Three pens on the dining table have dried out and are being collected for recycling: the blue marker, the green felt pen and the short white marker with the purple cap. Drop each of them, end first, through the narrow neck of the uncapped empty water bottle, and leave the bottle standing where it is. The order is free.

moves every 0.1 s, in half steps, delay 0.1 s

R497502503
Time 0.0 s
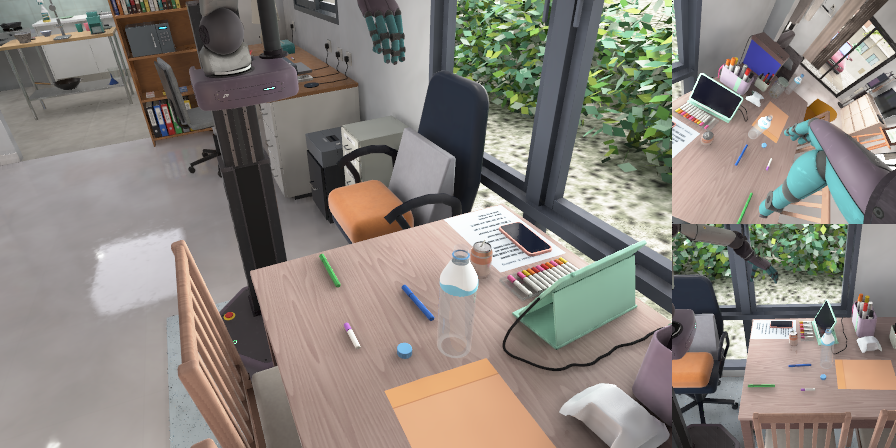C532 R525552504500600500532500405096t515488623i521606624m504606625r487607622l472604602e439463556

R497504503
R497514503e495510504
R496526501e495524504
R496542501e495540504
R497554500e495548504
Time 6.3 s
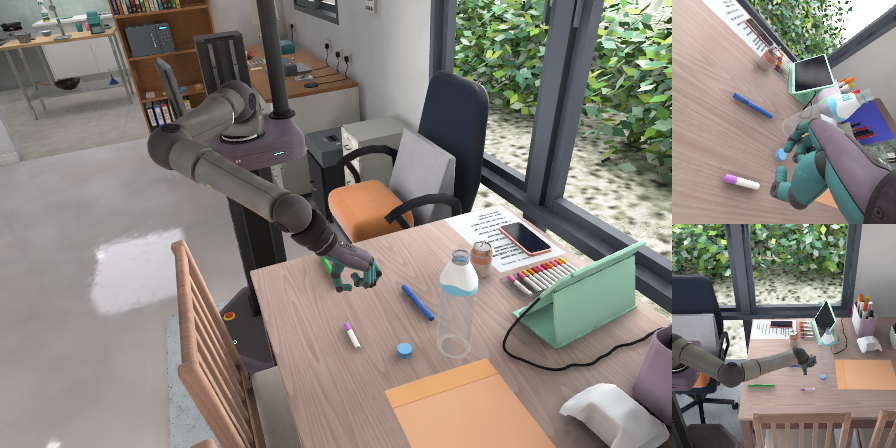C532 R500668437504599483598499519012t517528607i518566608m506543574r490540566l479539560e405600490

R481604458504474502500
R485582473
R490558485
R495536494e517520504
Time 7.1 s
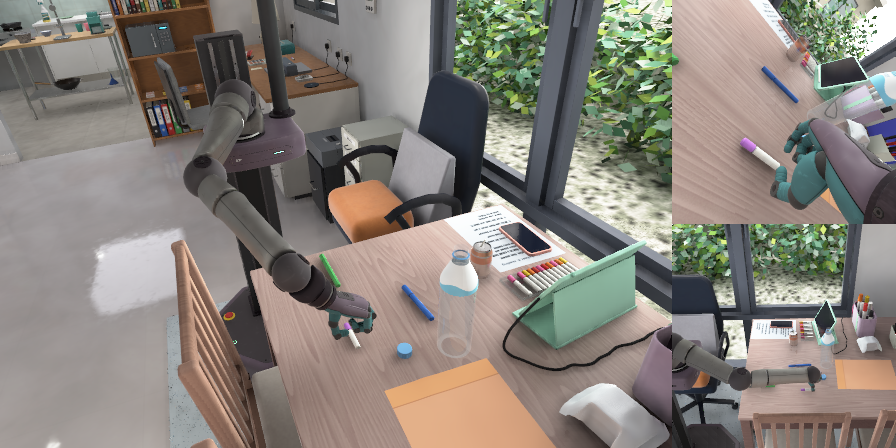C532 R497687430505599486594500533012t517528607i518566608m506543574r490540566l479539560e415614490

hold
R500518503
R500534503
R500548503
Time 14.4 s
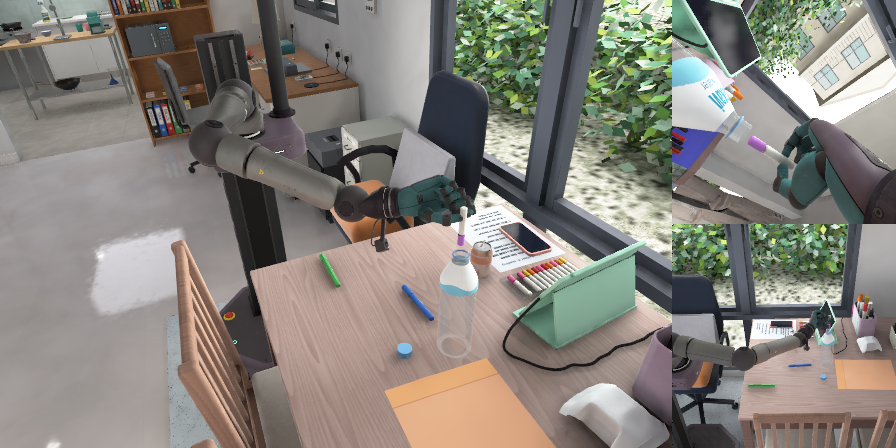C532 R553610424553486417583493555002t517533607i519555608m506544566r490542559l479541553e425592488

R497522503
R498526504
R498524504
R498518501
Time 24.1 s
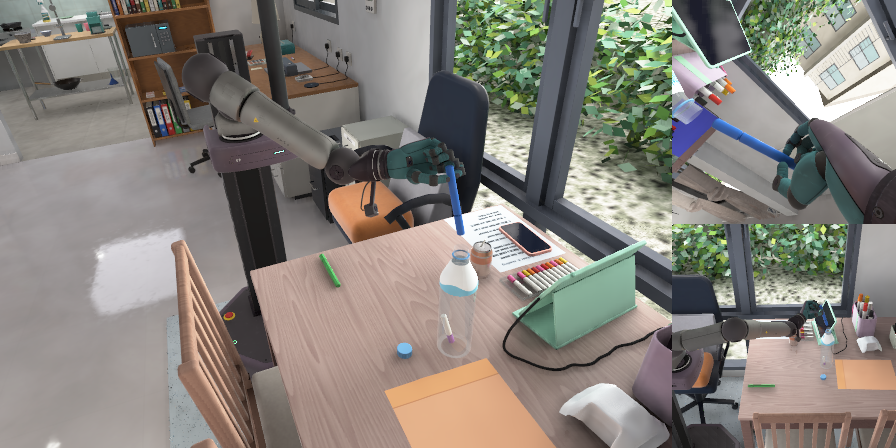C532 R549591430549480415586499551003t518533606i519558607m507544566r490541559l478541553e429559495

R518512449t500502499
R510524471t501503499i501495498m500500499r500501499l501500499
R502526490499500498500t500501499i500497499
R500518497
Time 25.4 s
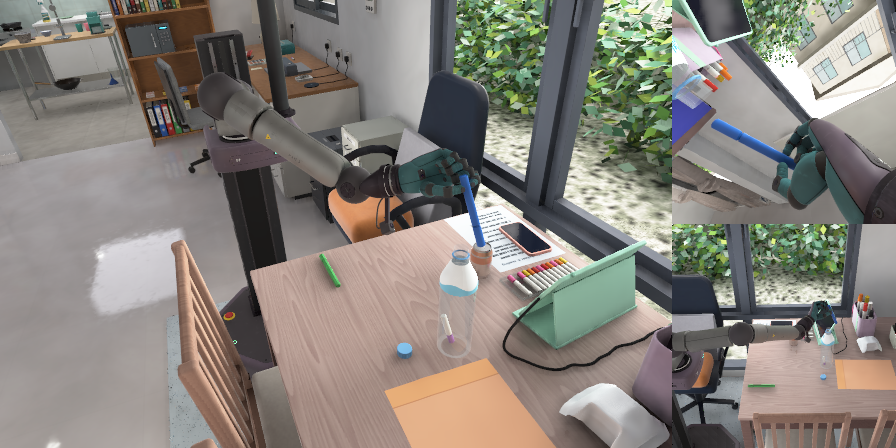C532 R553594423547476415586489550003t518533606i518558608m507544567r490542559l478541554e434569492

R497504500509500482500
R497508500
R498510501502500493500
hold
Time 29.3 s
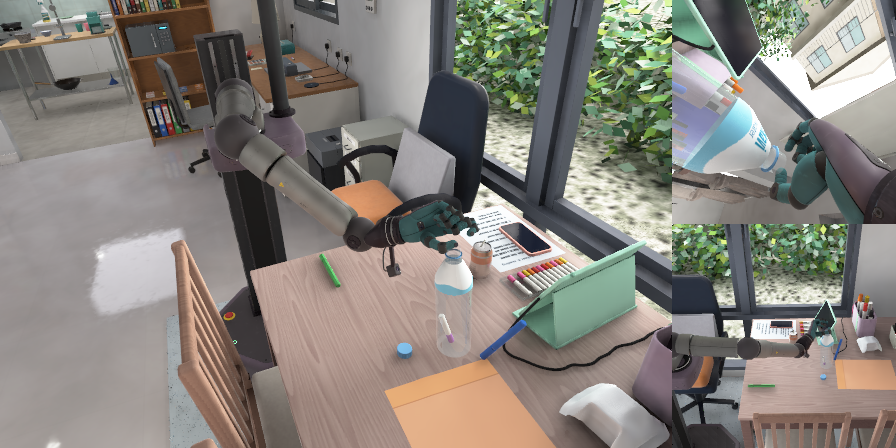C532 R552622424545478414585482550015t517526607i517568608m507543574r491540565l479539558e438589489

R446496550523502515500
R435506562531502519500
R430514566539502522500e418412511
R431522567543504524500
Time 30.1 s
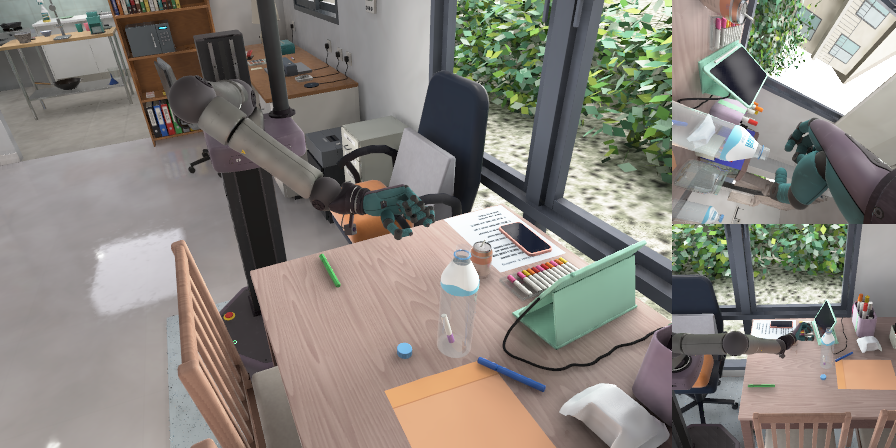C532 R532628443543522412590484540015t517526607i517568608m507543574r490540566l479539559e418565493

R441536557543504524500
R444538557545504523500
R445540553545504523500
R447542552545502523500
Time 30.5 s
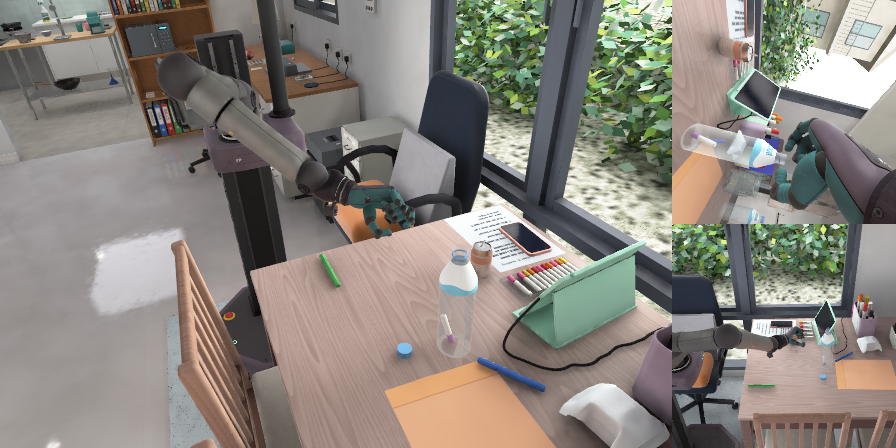C532 R523635452536548420593487535015t517526607i517568608m507543574r490540566l479539559e414554497

R447542552545502523500
R447544552546502521500
R445546553546500521500
R445548553545500520500
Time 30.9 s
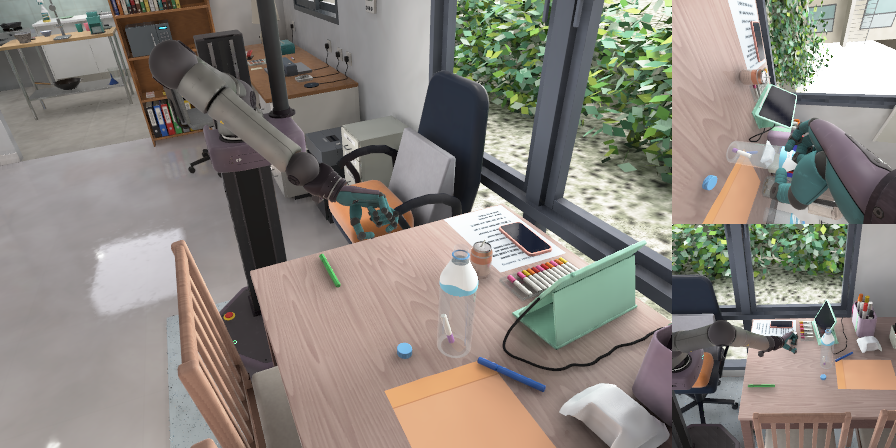C532 R514643461528570435595491531015t517526607i517568608m507543574r490540566l479539559e410550500

R445552553545500520500
R445556553545500520500
R444560552546498521500
R443564553546498521500
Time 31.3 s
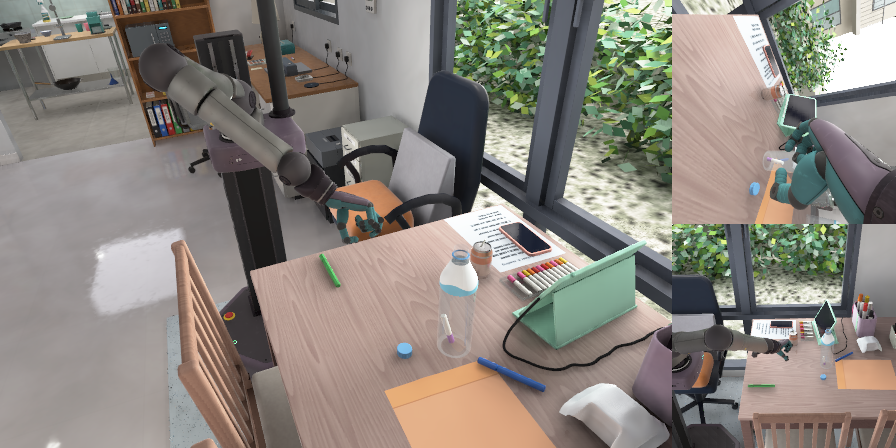C532 R505652470519587455595494530015t517526607i517568608m507543574r490540566l479539559e404553500

R441568554545496520500
R441574557547496519500e474536490
R441582557547496519500e479542487
R442592559545496520500e486550483
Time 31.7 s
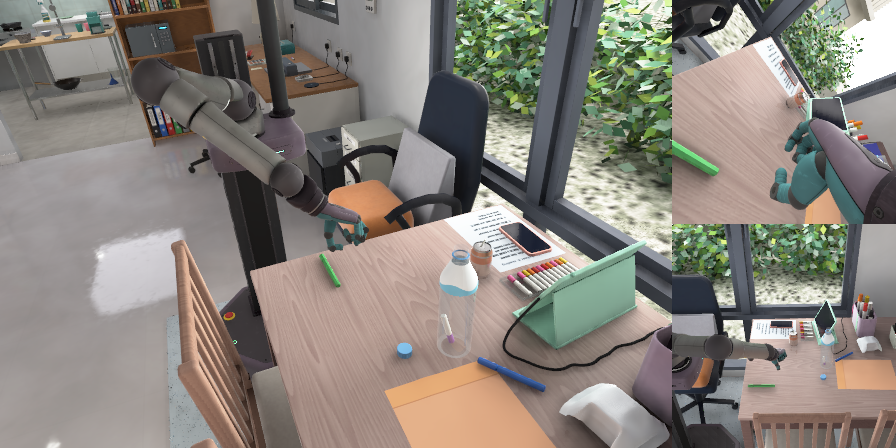C532 R495664479510597479595497531015t517526607i517568608m507543574r490540566l479539559e399560497

R447596555541496518500e490556482
R451598548533496514500
R463586536520498509500
R476570525
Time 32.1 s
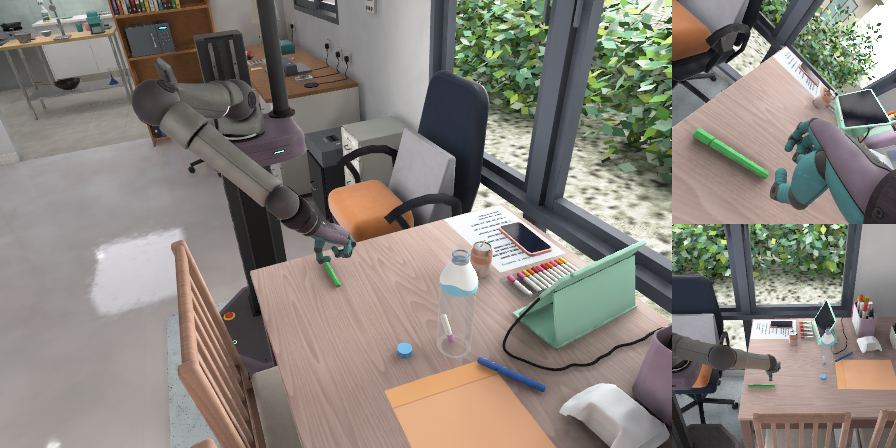C532 R486679488501600499595499532015t517526607i517568608m507543574r490540566l479539559e398571494

R487550513504500502500
R494534505
R498520501
hold
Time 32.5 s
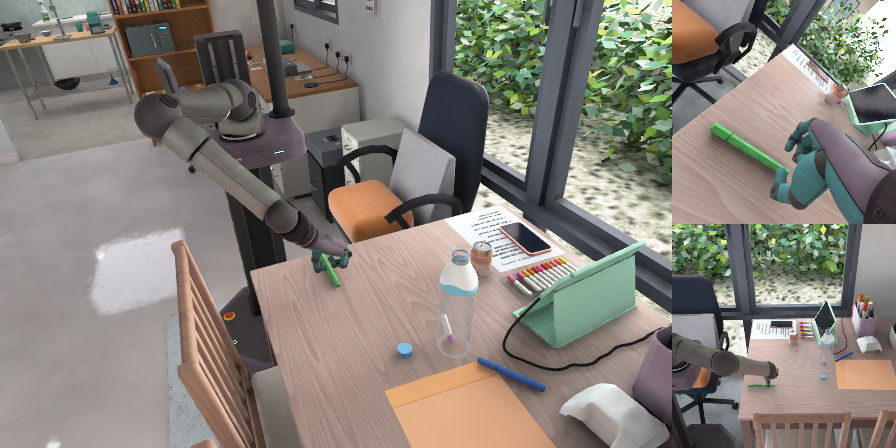C532 R485686489500600501595500532015t517526607i517568608m507543574r490540566l479539559e398576493

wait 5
R500502500
hold
hold
hold
R501520502
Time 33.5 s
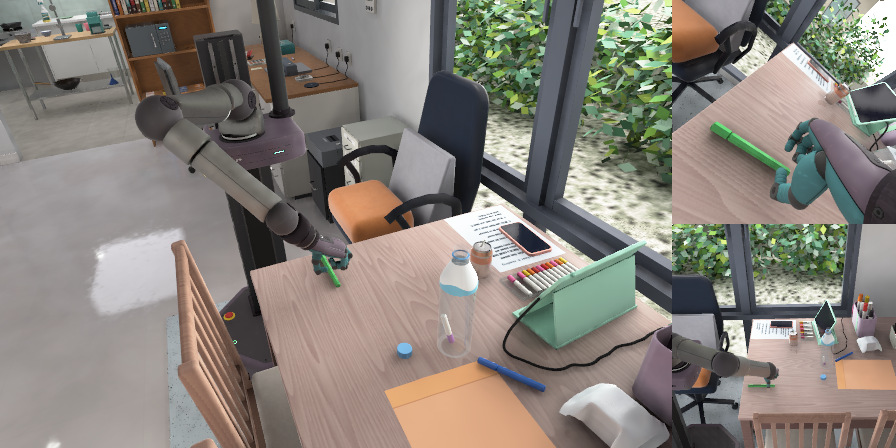C532 R485687489500600500595500532015t517526607i517568608m507543574r490540566l479539559e398577493

R501536502
R501548502
R500550503t501505500i501495500
R500542503
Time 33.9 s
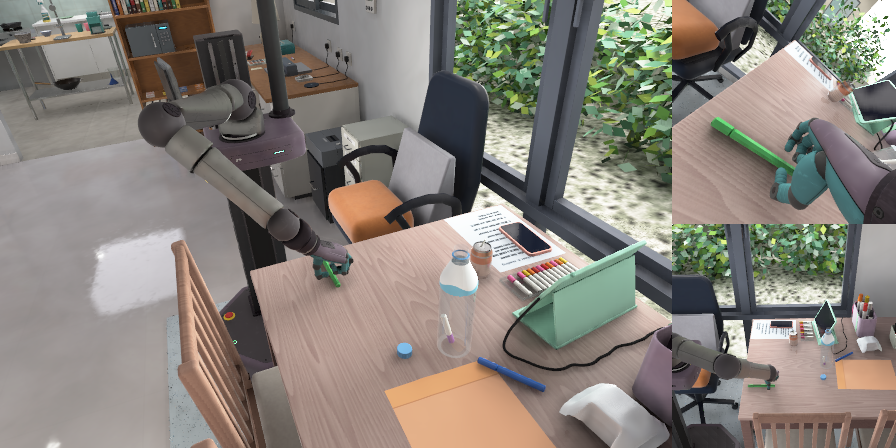C532 R485693489500600501595500532013t517527607i517567608m507543574r490540566l479539559e399582492

R500532503i500495500
R498518501i500495500
R498510501t500501500i500495500
Rt500502500i501495500
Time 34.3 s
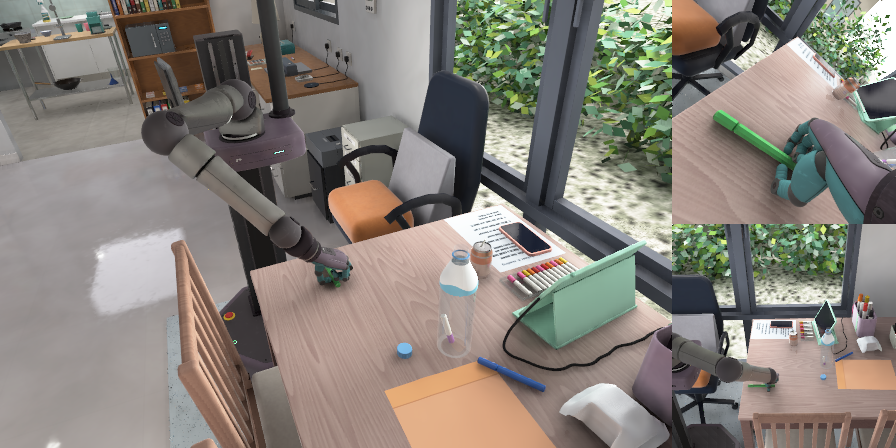C532 R485696489500600501595499532006t518531606i518560608m507543574r490540566l479539559e399585491

Rt500503500i501495500
Rt500499500i500499500
Rt500502499i500498499m500500499
Rt500504498i500496498m500500497r500500497l500501498
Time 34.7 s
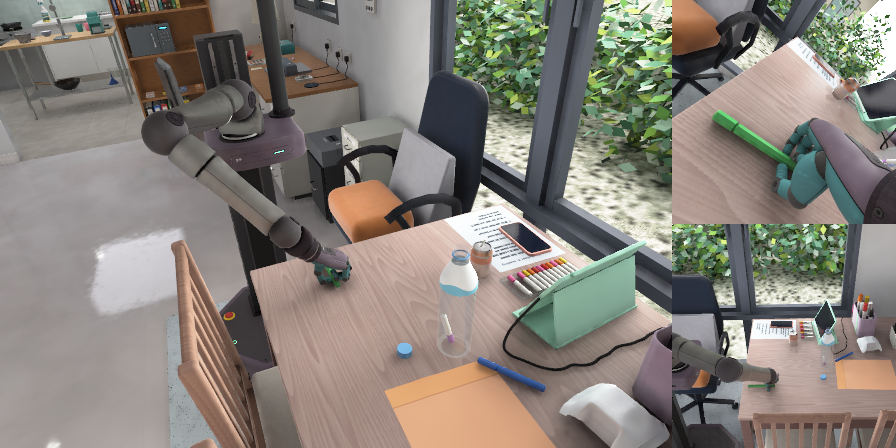C532 R485696490500600501595499532004t518531606i518558607m507543574r490540566l479539559e399585491

Rt501506498l501500497
Rm500500497l501501497
Rt500505498i501494498m500500497r500500497l501501498
R497500500m500500497l500500498
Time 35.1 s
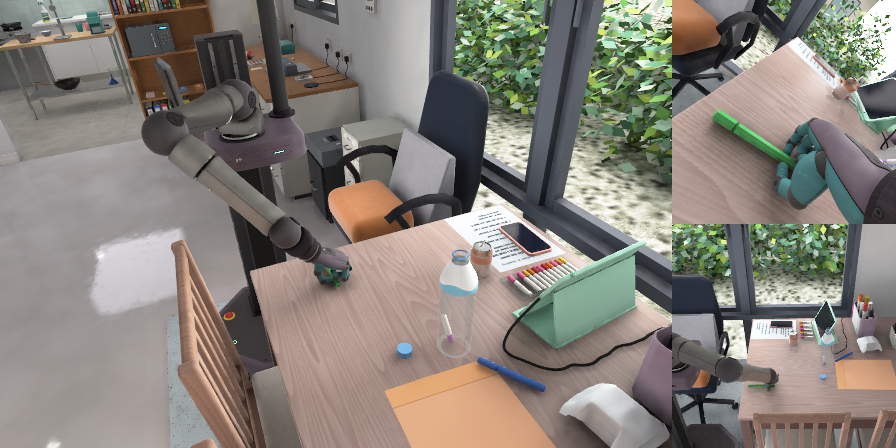C532 R485696490501600501595499532002t518533606i518558607m507543570r491540562l479540556e399585491

R497490500t500505498m500500497r500500497l500500498
R500470497497500500500
R505442496492500499500m500500497r499500497l500501498
R512414490485500497500
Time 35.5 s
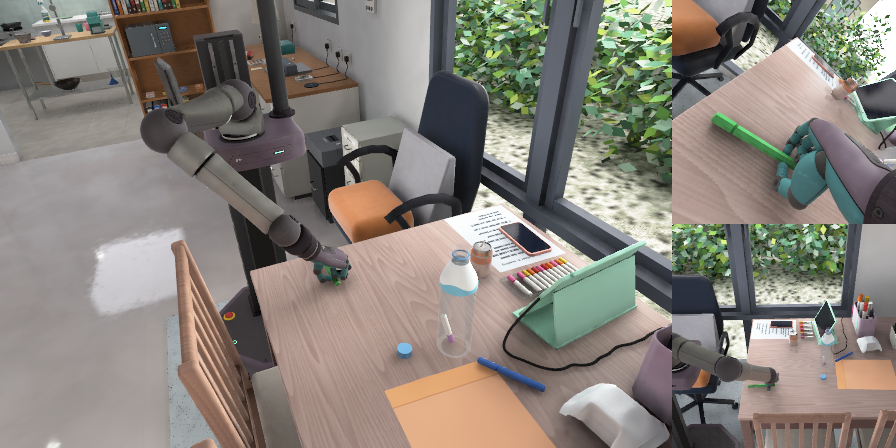C532 R485692489501600499595500532002t518533606i518558608m507543567r490540559l479540554e399581492

R522388482476500494500m500500497r500501498l500501498
R532374473470500491500
R539370465464500491500
R546372459460500489500m500501499r499501499l500501499
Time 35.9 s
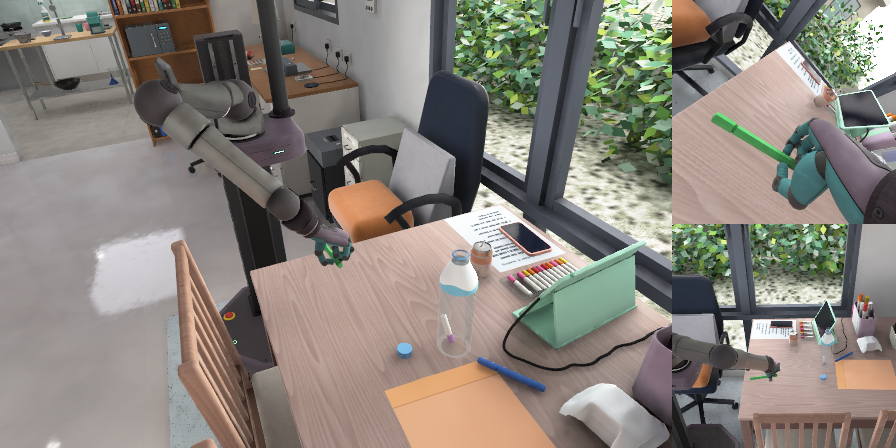C532 R490673484504599484595501532002t518533606i518558608m507543564r491541557l478541552e400564496

R551376455457502489500
R556378451456502487500
R557382447453502487500m500501499r500502499
R559386446452500486500
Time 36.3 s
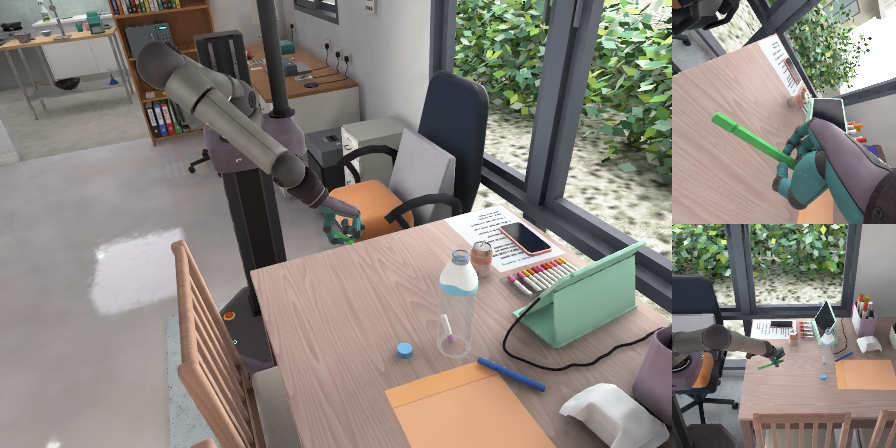C532 R499653475510591461595502531003t518533606i518558608m507545563r490542556l478542551e406547503

R561392445452502486500
R561396445452502486500
R562402443450502484500
R562406443450502484500
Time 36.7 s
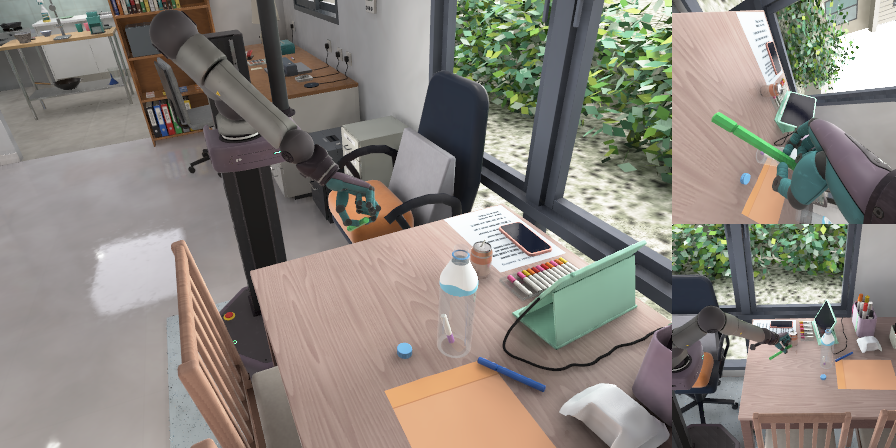C532 R509635465517577438596503529003t518533606i518558608m507545563r490543556l478542551e415535511

R561410442450502484500
R562414440449502485500
R563416438449502485500e565474529
R564420436449502485500
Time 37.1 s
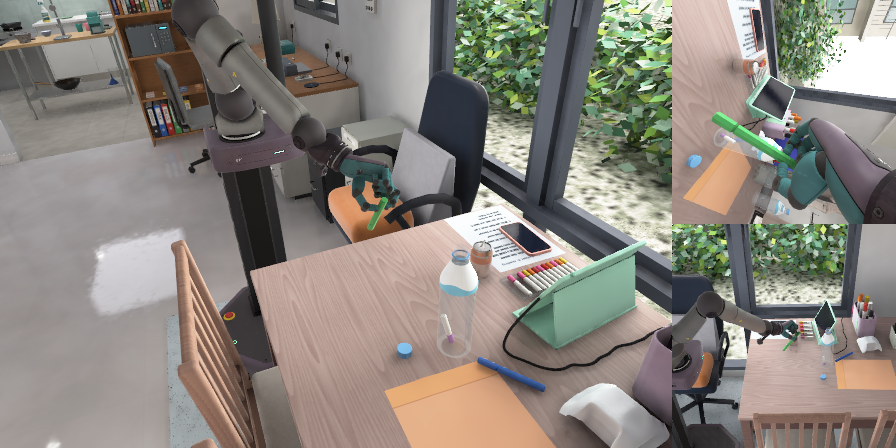C532 R520621455522555420596502528003t518533606i518558608m507545563r490543556l478542551e427529516

R566420435449504482500
R568424431449504482500
R573424429449504482500
R577426423450504484500
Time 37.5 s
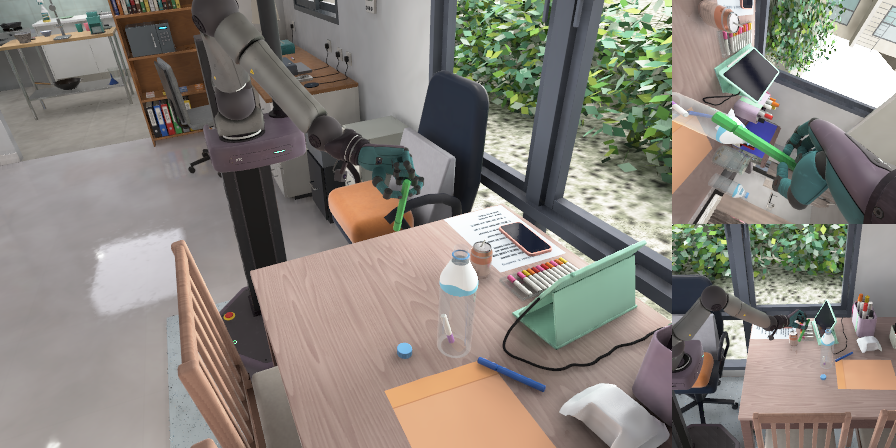C532 R531607443524529407597500525003t518533606i518558608m507545563r490543556l478542551e437530516

R580430418450502484500e558544476
R582438417459502488500e555552470
R579454419471502490500e548556468
R566472432483502496500
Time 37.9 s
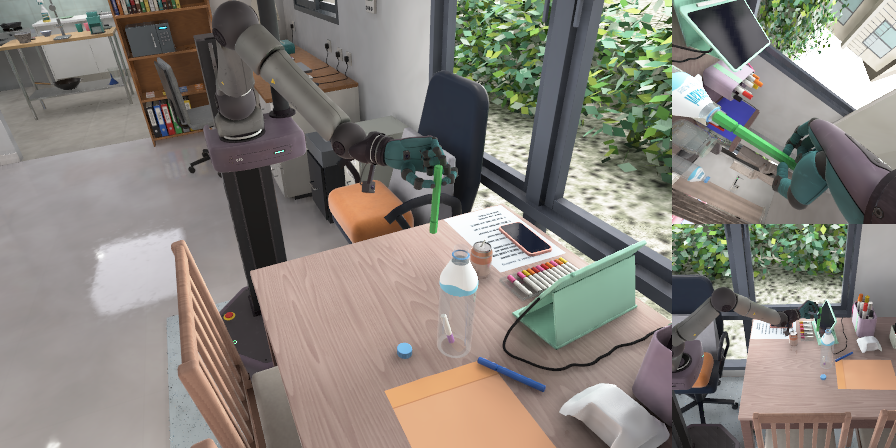C532 R545595430524504403597499524003t518533606i518558608m507545563r490543556l478542551e447538512

R547492450
R528506469
R513514484
R503514495
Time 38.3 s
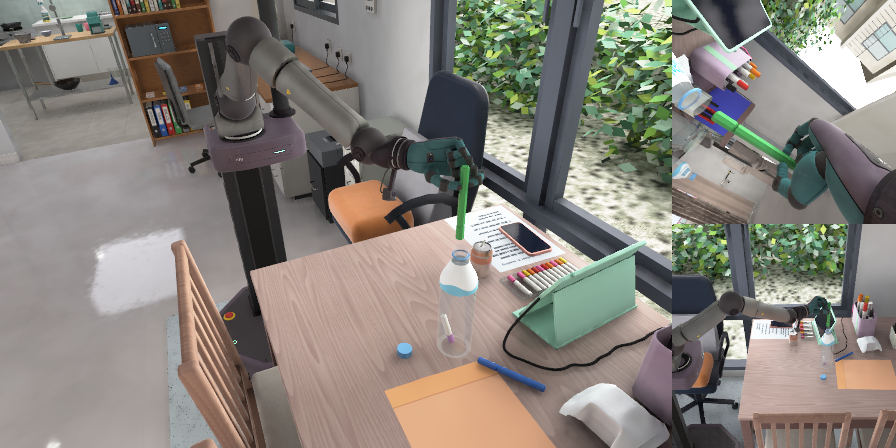C532 R552595423524501403597499524003t518533606i518558608m507545563r490543556l478542551e452545509

hold
hold
hold
hold
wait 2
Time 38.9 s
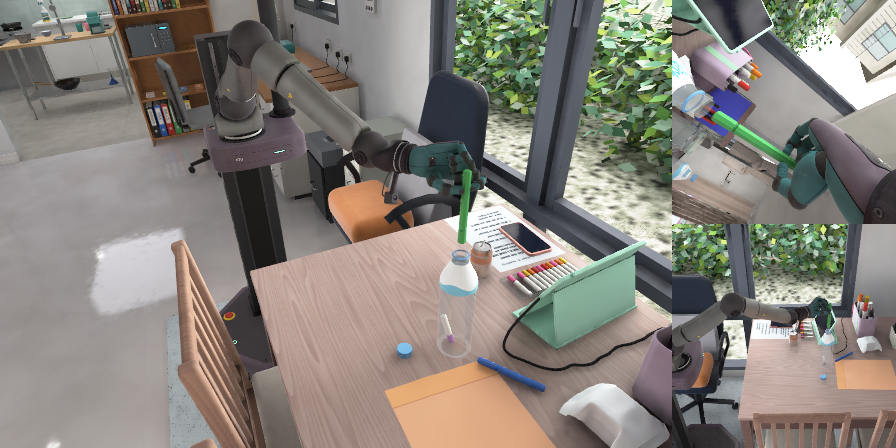C532 R552596422524501403597499524003t518533606i518558608m507545563r490543556l478542551e452545508

R494500502
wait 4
R500504500
R502508499
R502512499
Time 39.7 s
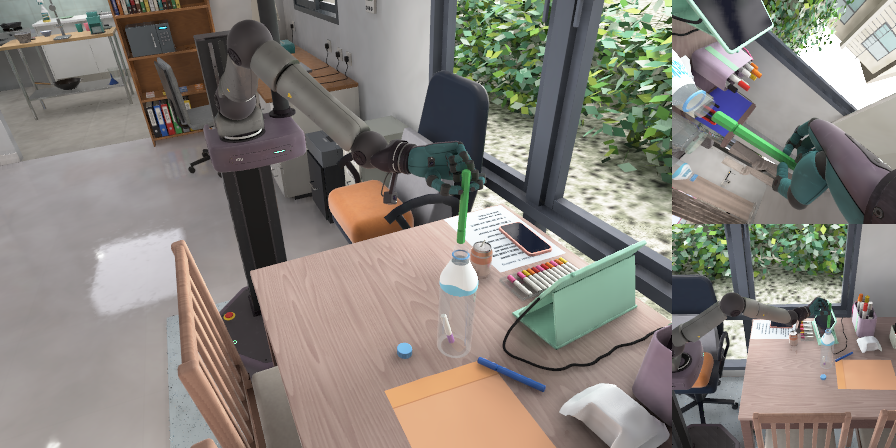C532 R552596422524501403597499524003t518533606i518558608m507545563r490543556l478542551e452546508

R500514500
R498516501
R498522501
R498526501
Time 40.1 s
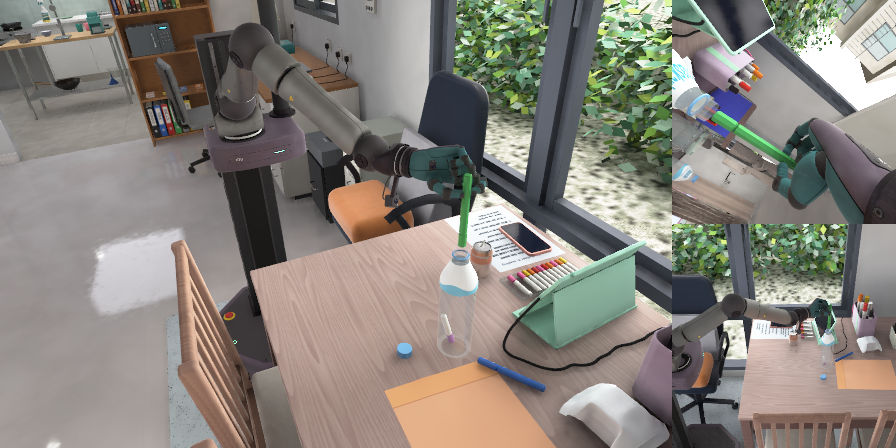C532 R552598422524501403597499524003t518533606i518558608m507545563r490543556l478542551e453547507

R498526501
hold
hold
hold
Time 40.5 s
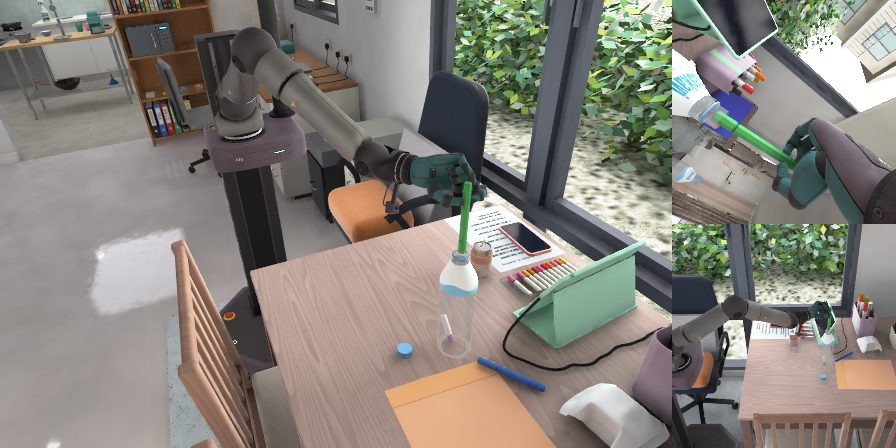C532 R553602422524501403597499524003t518533606i518558608m507545563r490543556l478542551e453549507

hold
R496516501
R496534501
R496558501
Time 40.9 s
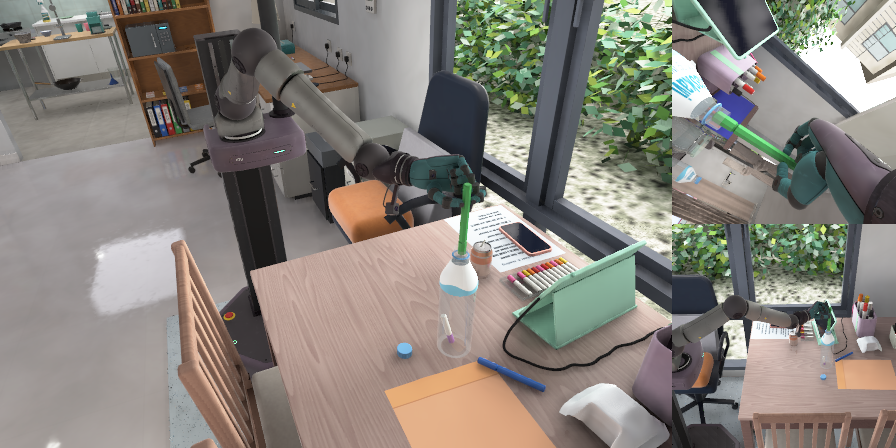C532 R552604422524501403597499524003t518533606i518558608m507545563r490543556l478542551e454550506

R496576501e506542479
R496584501
R497584503
R497568503
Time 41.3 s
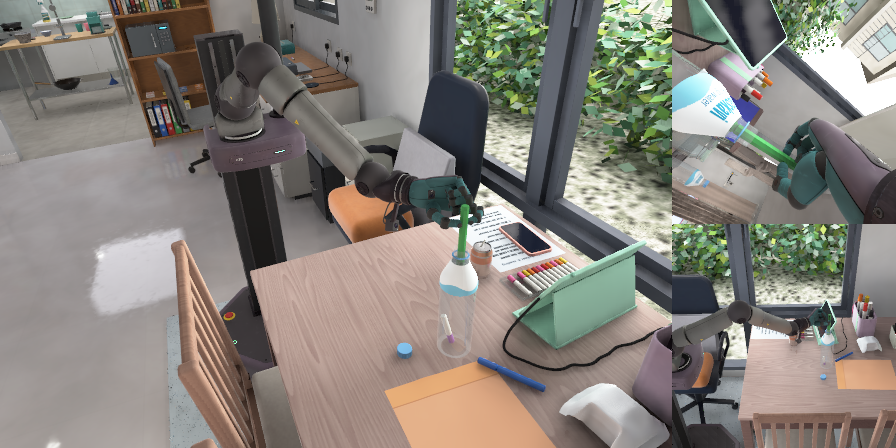C532 R552616422524501403597499524003t518533606i518558608m507545563r490543556l478542551e455558503

R497552503t501504498i501495498
R497532503t500501499i500498499
Rt500499500i500501500
R497508503t500496501i500503500
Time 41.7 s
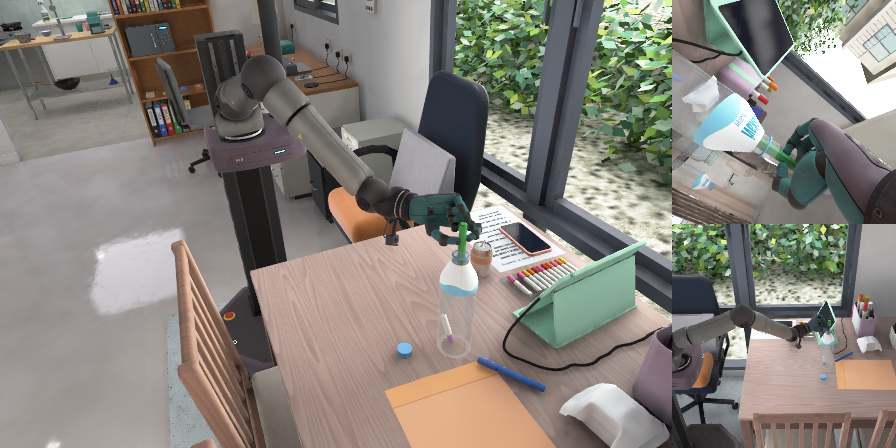C532 R552623422524501403597499524004t518533606i518559608m507545563r490543556l478542551e457562501

Rt500494501i500505499
Rt498487499i498514499m500499505r500498504l500498504
Rt498491499i498512500m500498507r500499504l500499503
Rt499495499i499507500m500499508r500498507l501498506
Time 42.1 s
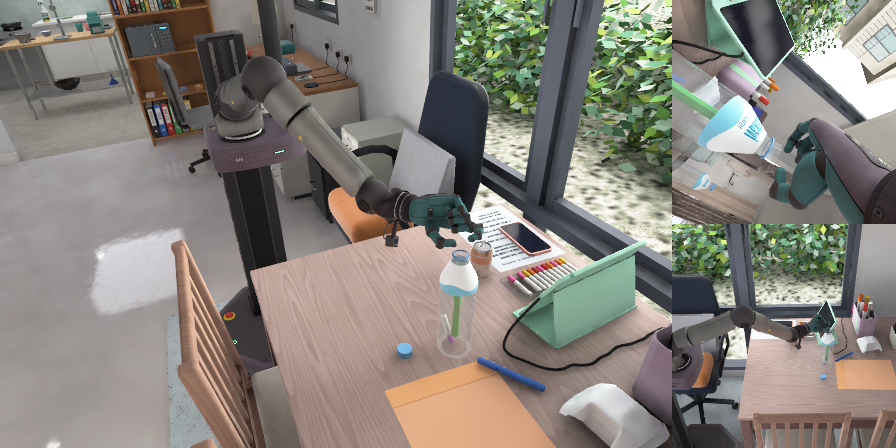C532 R552623422524501403597499524021t517522606i517571607m507544567r490541559l478540554e457563501

Rm499500506l501500503
R497498505t500496500i500504500m499500504r500500503l500500503
R494494515i499504500m500500503r500500502l500500502
R492488528502500499500r500500502
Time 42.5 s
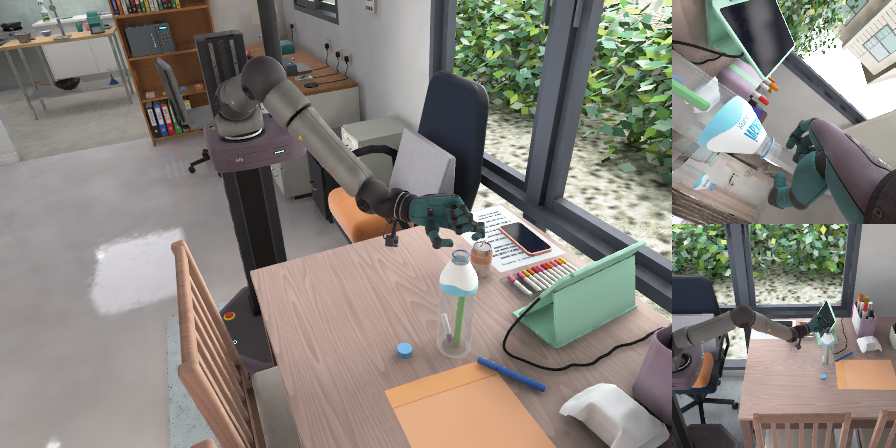C532 R552623423524501403597499524026t516518606i516575607m506543573r490541564l478540558e457562501

R487478547508500501500m500500501
R482468567515500503500i500501500r500500502l501500501
R478456586525500505500
R475450596532500507500l500499501e462386555
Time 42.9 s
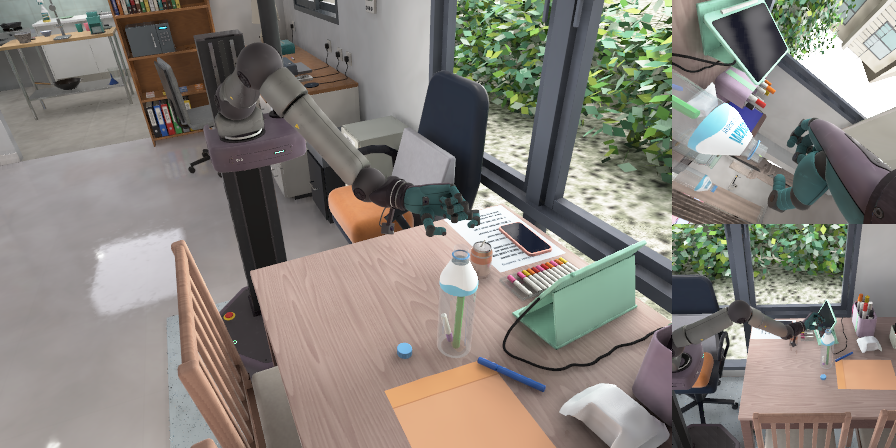C532 R550619432524508403597499524028t516517606i516577607m506543574r490541566l479540559e455552505

R475448599536500509500e459386563
R476450593536500509500
R478458580530500509500
R483468561522500505500
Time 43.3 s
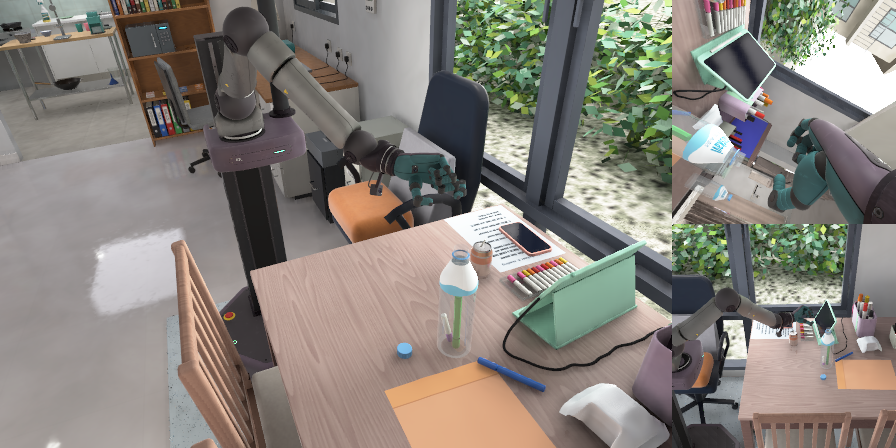C532 R546612447523527407597499524028t516517606i516577607m506543574r490541566l478539560e449536515

R488482536513500503500
hold
R497498505503500500500
hold
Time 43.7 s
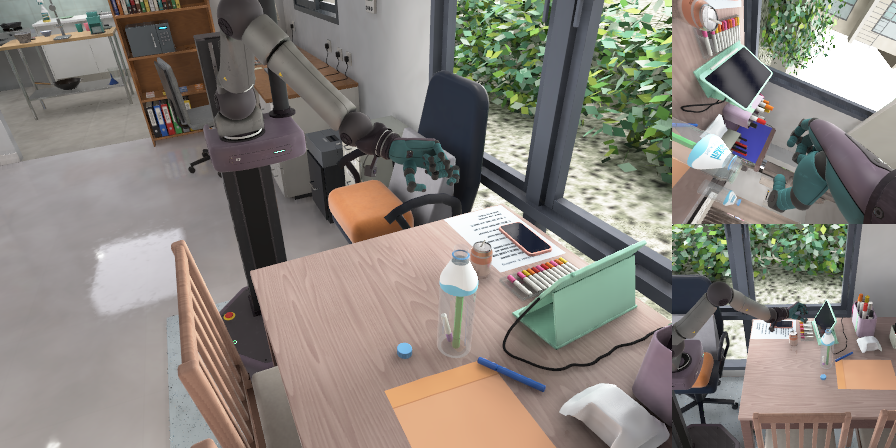C532 R545610451523533408597499524028t516517606i516577607m506543574r490541566l478539560e447532518

hold
hold
hold
hold
